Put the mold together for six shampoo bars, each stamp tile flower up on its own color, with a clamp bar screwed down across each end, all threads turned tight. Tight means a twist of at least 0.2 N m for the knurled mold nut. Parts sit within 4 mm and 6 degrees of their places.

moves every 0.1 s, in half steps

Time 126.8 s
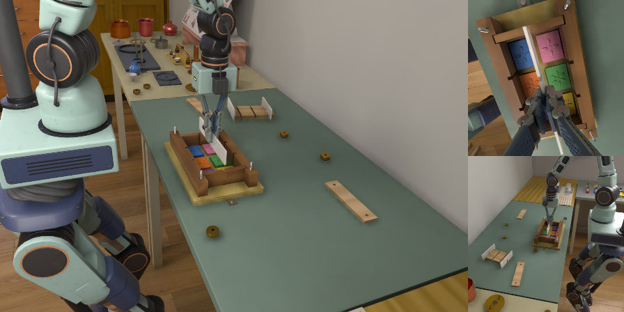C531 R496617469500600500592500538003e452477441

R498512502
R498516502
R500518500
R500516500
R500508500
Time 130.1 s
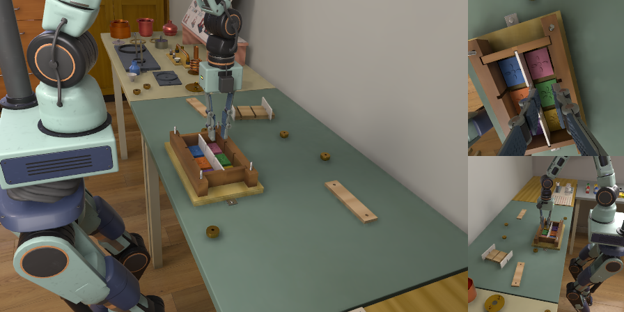C531 R501619481501600500593499536022e460480445

R561502614500508502500
R561502616500508500500
R560502620502506498500
R561502618502506498500
R563500616500508498500
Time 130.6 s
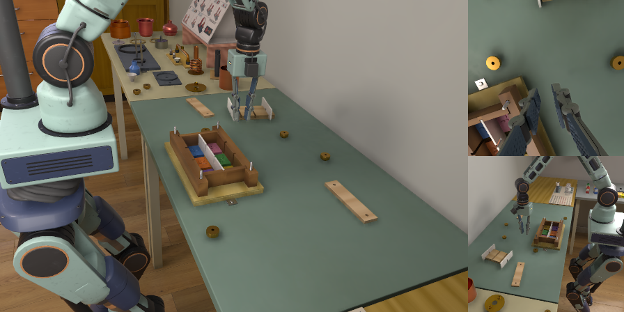C531 R517619513499600500596501530022e476493461

R561502616500508498500
R561502618502506498500
R563500618502506498500
R561500614502508498500
R556502605502508496500
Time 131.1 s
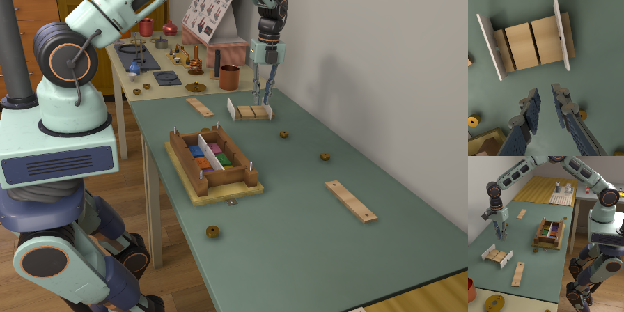C531 R534619545498600499597502523022e486514481

R546506586502506496500
R530508556
R515510526
R507506507
hold
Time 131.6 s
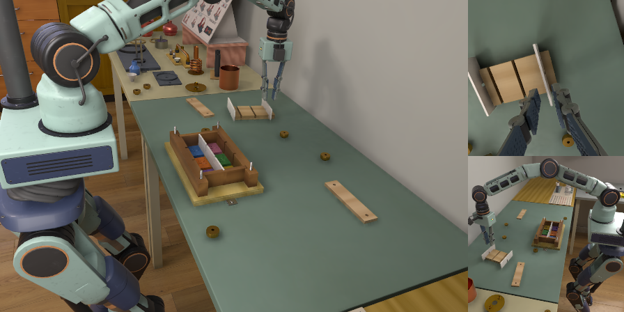C531 R540621557499600500598500520022e488529491

hold
R500498500500500500500
hold
hold
hold
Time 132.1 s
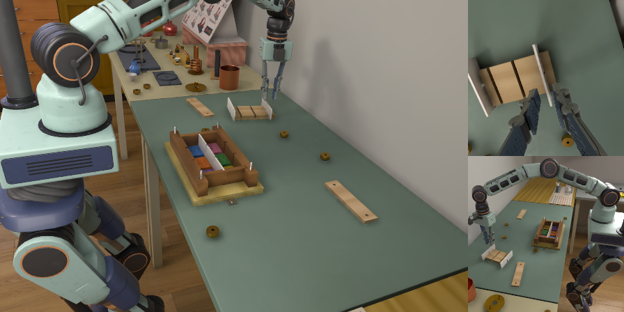C531 R540621558500600500598500520022e488529491

R500506500
R502512500
R500526500
R500538500
R498546500
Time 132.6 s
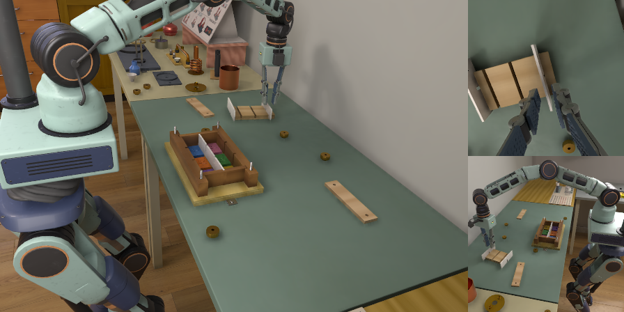C531 R540627558500600500598500520022e489531491

R500542500
R500528500
R500514500
hold
R500502500
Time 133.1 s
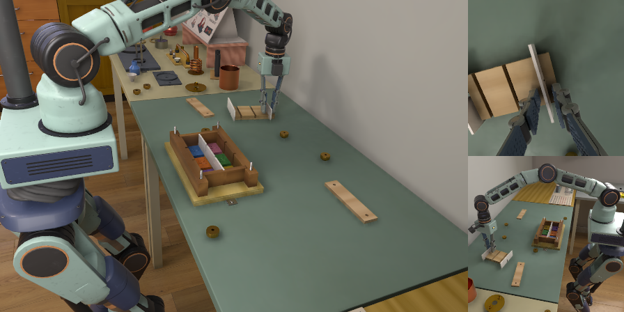C531 R540633558500600500598500520022e490534492

hold
R500500500500500500478
hold
hold
hold
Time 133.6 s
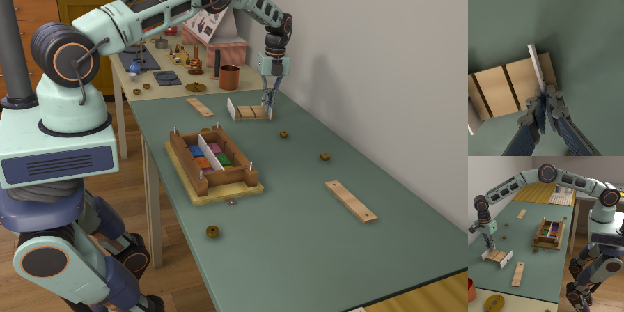C531 R540634558500600500598500520003e490534492

hold
hold
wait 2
R500486500
R500468498
R494440485500506500500
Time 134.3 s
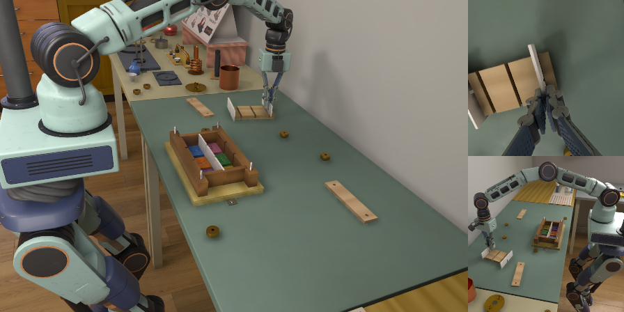C531 R540629557500600500598500520003e489532492

R484420468500514500500
R468428434500526500500e483398440
R455452404500538502500
R447478387500546502500
R443494383498548502500
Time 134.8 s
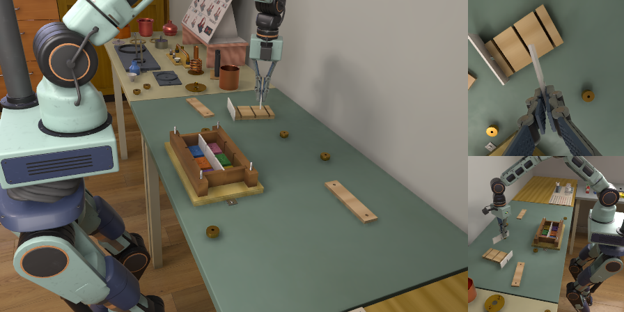C531 R530615535501600501599499488003e483506476

R440500378498550502500
R440500376498550502500
R440500376498550504500
R443500383498548504500
R442500380500550502500
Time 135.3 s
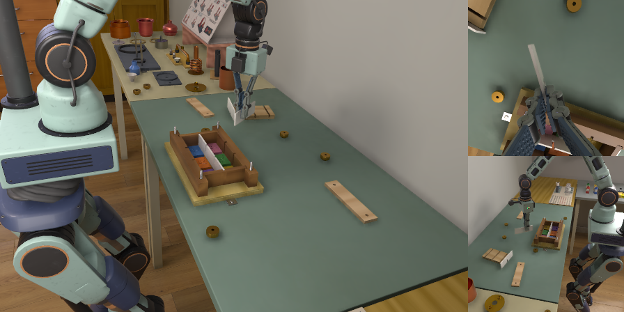C531 R514616502500600501583500444003e468487460

R442500380500548502500
R442500380498548502500
R443500383498548502500
R443500387498546502500
R446500393498544502500
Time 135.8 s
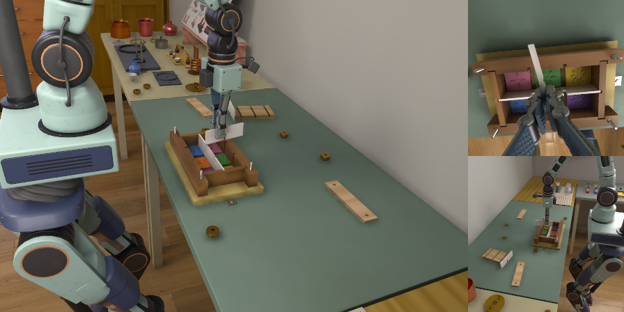C531 R498616470500600501550501413003e451477448

R461506421498532502500
R477512453498520502500
R491512477498510502500
hold
hold
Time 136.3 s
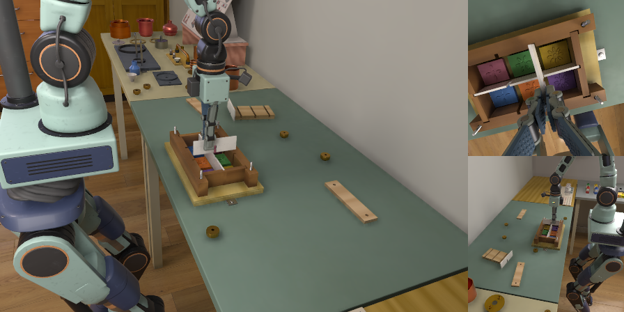C531 R494618460500600500537500407003e447475444

hold
R500502502
R502506502
R502512502
R500516500
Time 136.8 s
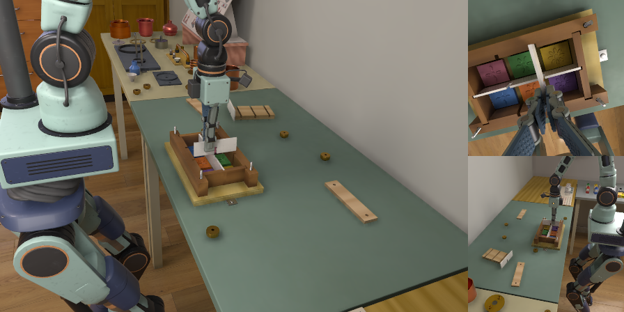C531 R494619461500600500538500407003e449476445

R498516500
R500512500
R500506500
hold
hold
R500502500
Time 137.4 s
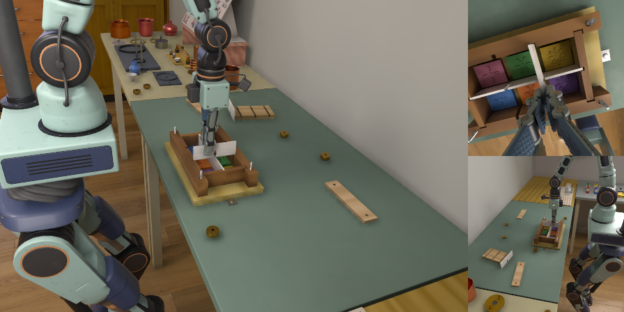C531 R494622460500600500538500407003e451477445

R500506500
R500512500
R500518500
R500520500
R500518500
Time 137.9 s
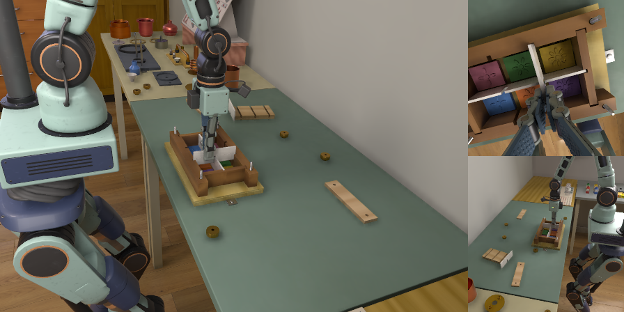C531 R494625460500600500538500407003e455478446

R500512500
hold
R500502500
hold
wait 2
R500504500
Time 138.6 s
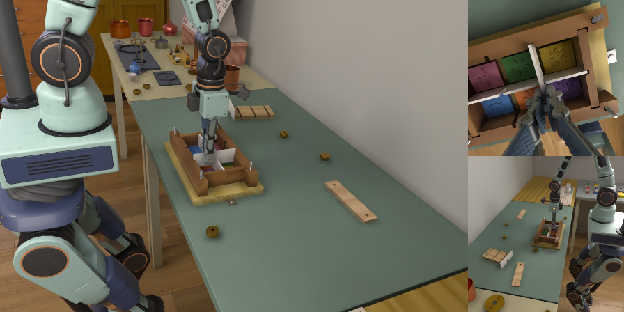C531 R494627460500600500538500407003e457479447

R500510500
R500516500
R500518502
R500514502
R500508500
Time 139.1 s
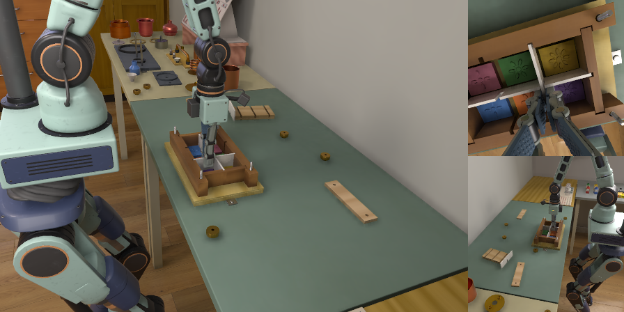C531 R494631461500600500538500407003e461481448

hold
R500502500
hold
hold
R500502500500500500510
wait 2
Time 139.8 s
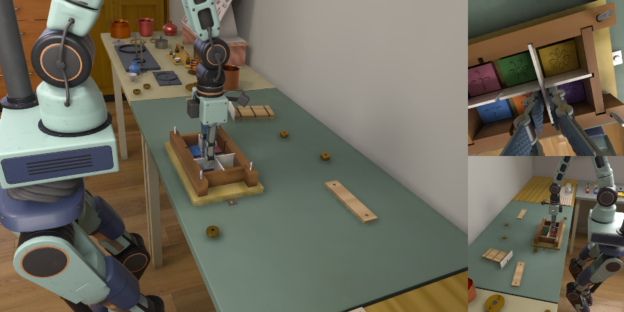C531 R494631461500600500538500407015e461481448

hold
hold
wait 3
R500486500
R502468502
R503442510500496500500
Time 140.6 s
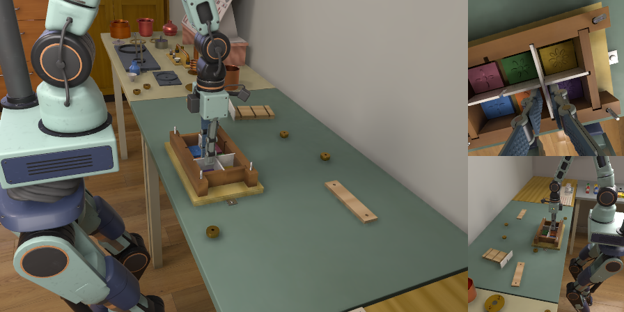C531 R494627461500600500538500407016e458479447

R505422525500488500500
R511432558500474500500
R515458592500460502500
R521484615500452502500
R521496625500446500500
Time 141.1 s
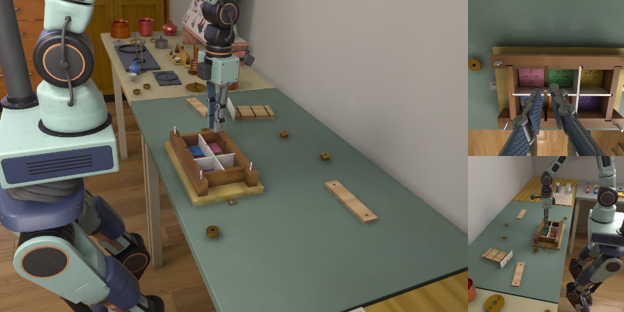C531 R498614483500600500566500425016e450477449

R523500632502442500500
R522502634502444500500
R522502634502444500500
R521502631502444500500
R521500631502444498500
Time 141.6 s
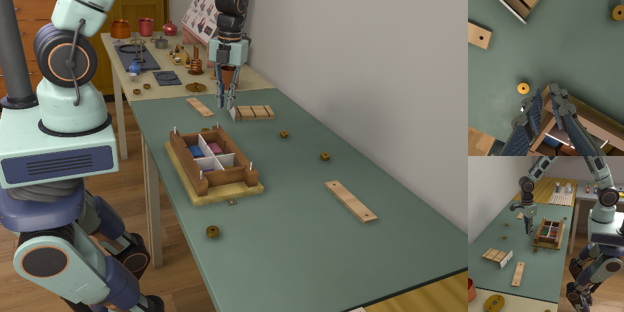C531 R504614519499600499595501469016e464486464

R523502632502444498500
R523514630502444500500
R522526623502448500500
R518538603502456498500
R511542574502468498500
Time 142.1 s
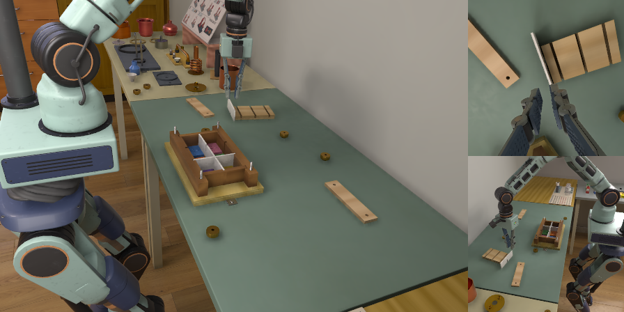C531 R508619549499600499599501513016e476503482

R507528539502482498500
R504512515
hold
hold
hold
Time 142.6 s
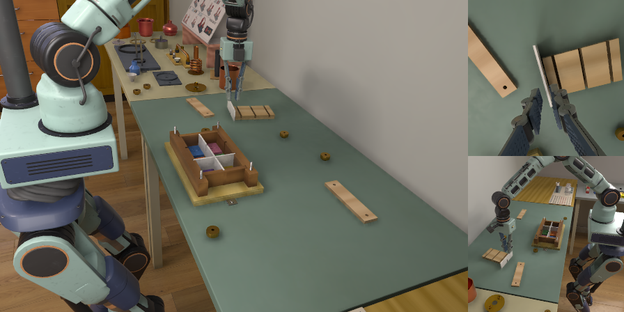C531 R509622554500600500598500521016e478508485

hold
hold
R500500498
hold
R500500498
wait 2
R500504500
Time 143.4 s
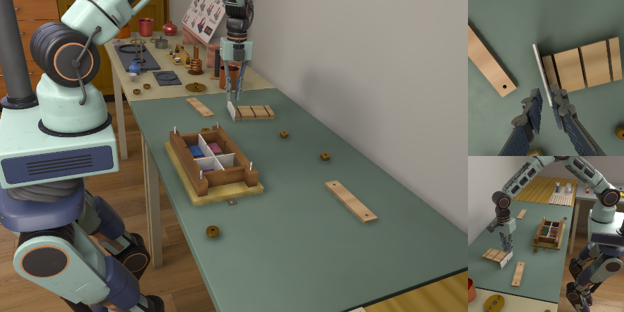C531 R509622553500600500598500521016e478507485

R500512500
R500526500
R500538500
R500542500
R500540498
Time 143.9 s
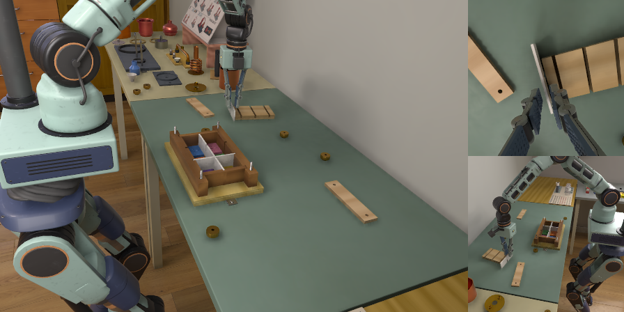C531 R509629553500600500598500520016e479511487

R500526500502500500500
R500512500
R500504502
hold
R500500500
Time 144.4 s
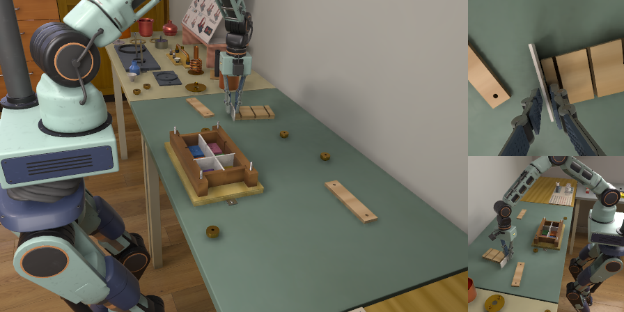C531 R509634553500600501598500520016e480513488

R500500500500500500484
hold
hold
hold
hold
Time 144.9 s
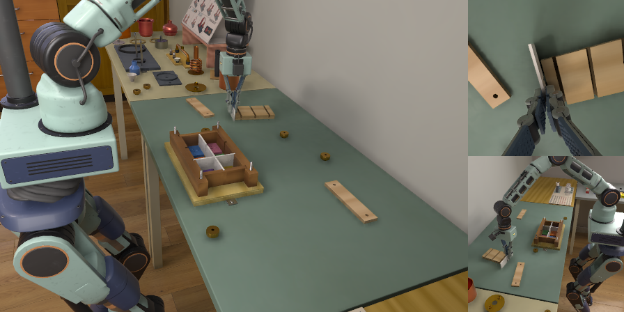C531 R509634553500600501598500520003e480513488

hold
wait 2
R500486500
R500468498500502500500
R497438490500506500500
R493414475500512500500
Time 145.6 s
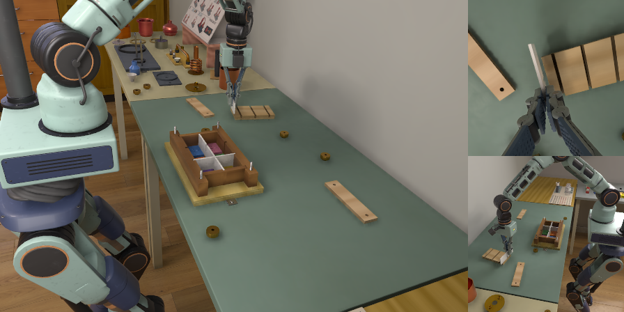C531 R509624552500600501598500517003e478509485

R485406442498528500500
R475418408498546502500
R469446386500558502500
R466478375500562502500
R465496369498566502500
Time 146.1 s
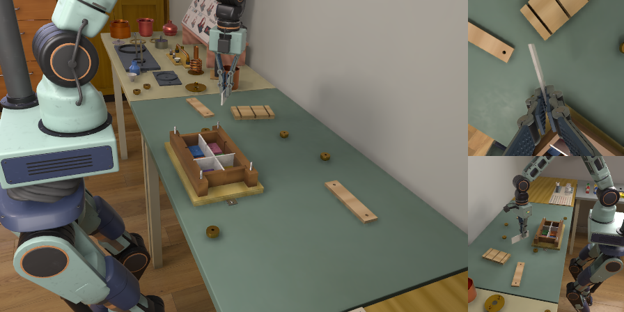C531 R502609524501600502595500470003e464487467

R465498371498566502500
R465500373498566502500
R463502371498566502500
R463506371498564502500
R464514377498562502500
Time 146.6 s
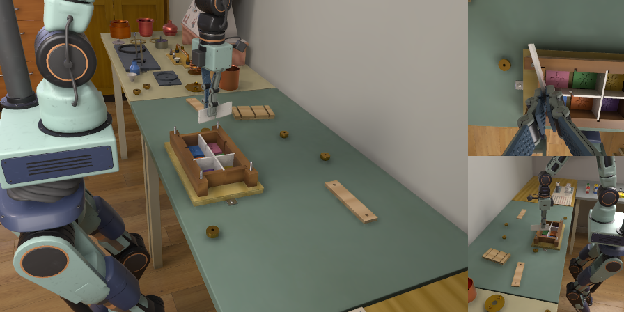C531 R492610490500600501560501420003e447476452

R470530398498552502500
R477540421498540502500
R487530454498524502500
R496512483
R498504498498502500500
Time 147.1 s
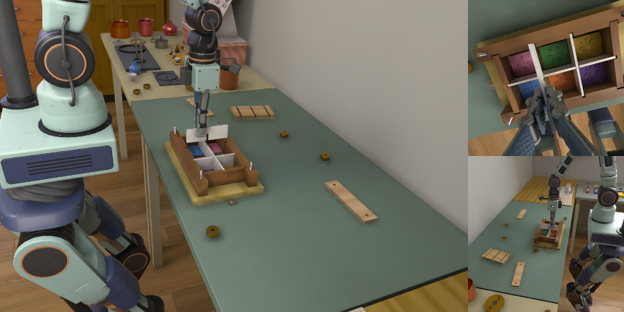C531 R488617475500600501538501407003e445475448

hold
hold
hold
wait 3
R502500502
hold
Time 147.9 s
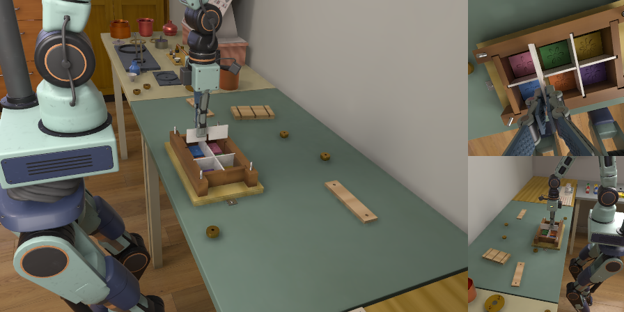C531 R488617475500600500537500407003e445475449

R500500500
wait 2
R500502500
R498504500
R498512500
R498516500
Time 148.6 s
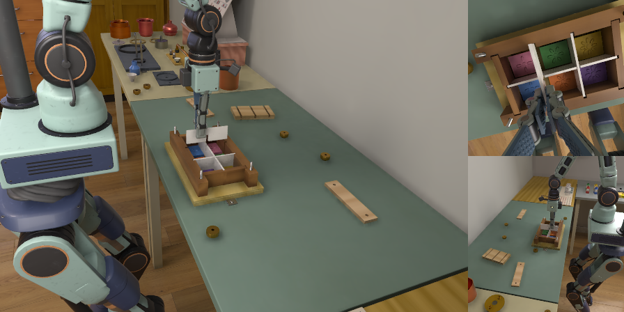C531 R488618475500600500537500407003e446476449

R500516500
R500512500
R500508500
hold
hold
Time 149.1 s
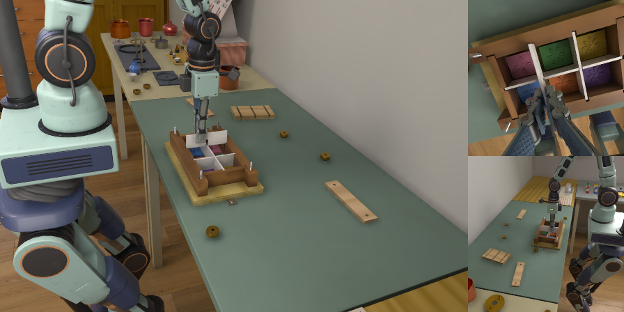C531 R488621475500600500537500407003e449477451

hold
R500502502
R500504502
R500512500
R500518500
R500520500
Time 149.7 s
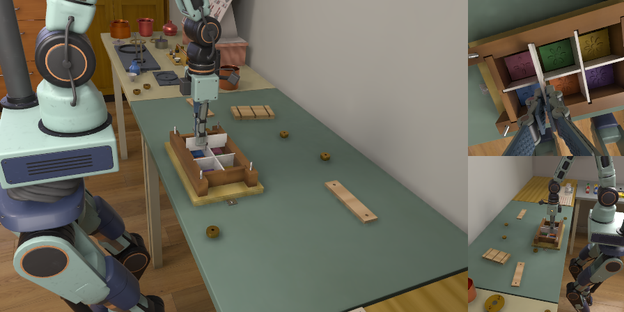C531 R488624475500600500537500407003e451477452

R500518500
R500512500
hold
R500502500
hold
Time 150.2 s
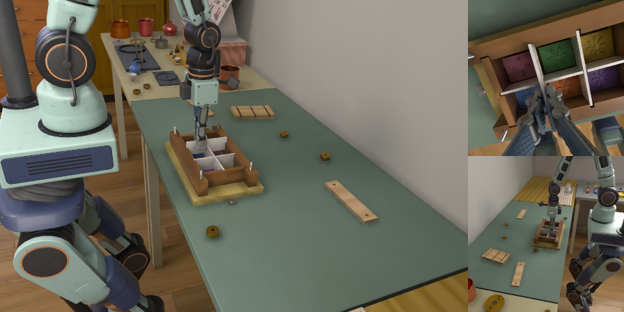C531 R488626475500600500537500407003e454479453

hold
hold
R500504500
R500510500
R500516500
R500518500502498500500
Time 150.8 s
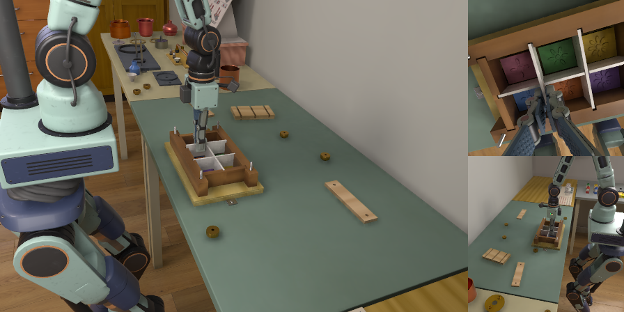C531 R488629475500600500538500407003e456480454

R500514502
R498506500500500500500
R500502500
hold
hold
R500502500500500500510
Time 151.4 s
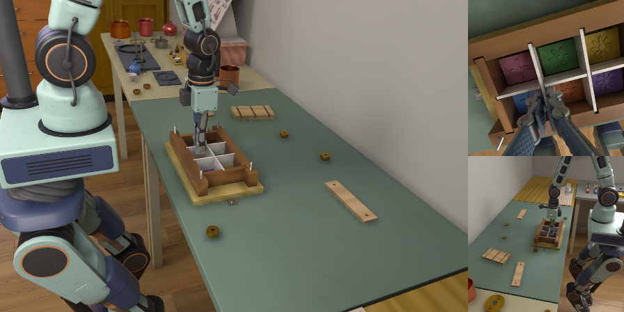C531 R488630475500600501538501408003e458480455

hold
hold
hold
hold
hold
R500486500
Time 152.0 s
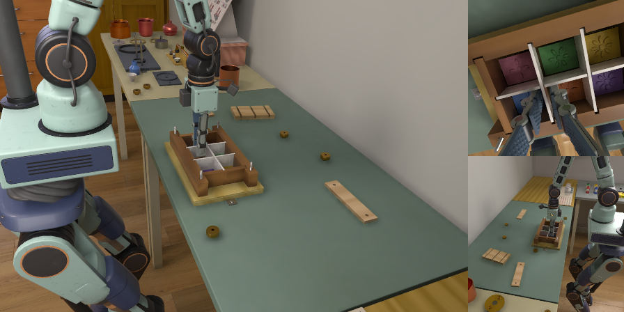C531 R488630475500600501538501408016e458481455

R500468502
R499442510500494500500
R499424524500486500540
R497434558500468500500
R493458594500450500500
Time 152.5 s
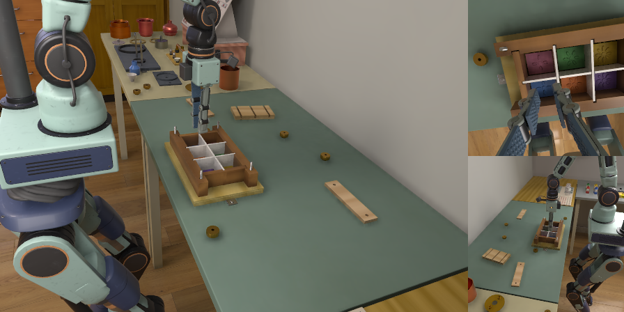C531 R487615484500600501554501416030e445475450

R492484620498438500500
R491498628500432502500
R490502634500428502500
R490500634502428500500
R488500632502430500500
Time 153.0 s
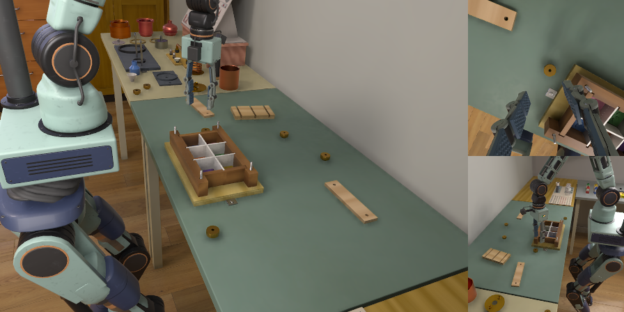C531 R484613516500600499591500459056e454481463

R488502634502430500500
R488516634502430500500
R489530630502430500500
R491550630502430500500
R492564620504436498500
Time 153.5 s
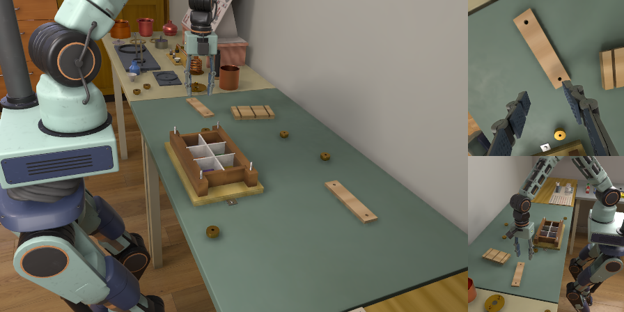C531 R481621555499600499595501531056e466497484

R493560594504450498500
R495542560502468498500
R499522528502484500500
R501508508
hold
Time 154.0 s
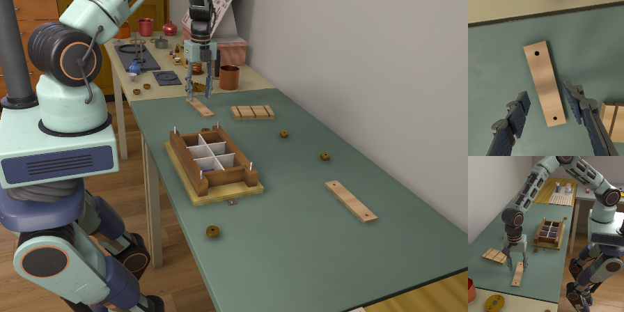C531 R480629567499600500587501550056e470510495

hold
hold
hold
R500500498
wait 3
R502506498
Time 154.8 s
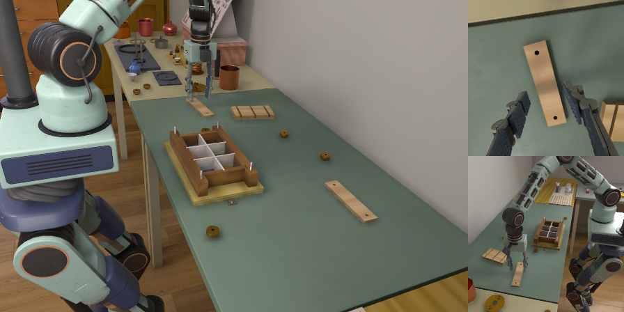C531 R480629567500600500587500550056e470509495

R502514498
R502526498
R500536500
R500534502e509520509
R500524500e507514505
